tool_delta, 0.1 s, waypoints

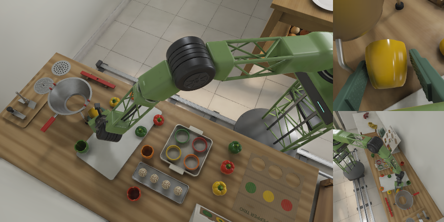R -350 1033 490, -49 62 62, 78 0 62, 66. Base. Camera 1055, 0 90 44, 100 -1 0

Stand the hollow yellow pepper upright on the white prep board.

R502500504 B500500500
